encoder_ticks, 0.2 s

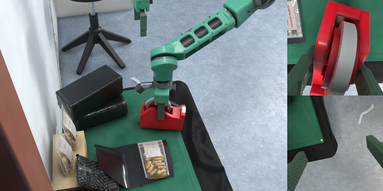R joints -40 -14 32 81 43 -123 83, 326 36 265, 0 0 -100, 0 -100 0, 104. L joints 17 -22 22 72 25 -86 -9, 312 328 80, 0 0 -100, -31 -95 0, 57. Torso joints 40. Base. Camera 550 1137 1005, -15 -69 -71, -98 21 -1
1594,1892,2414,2966,2534,647,2988,104,2238,1799,2302,2869,2334,1067,1940,57,40,0,0,2048

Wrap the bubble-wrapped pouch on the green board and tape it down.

1594,1894,2414,2964,2533,648,2987,104,2261,1820,2305,2851,2337,1059,1989,45,40,0,0,2048
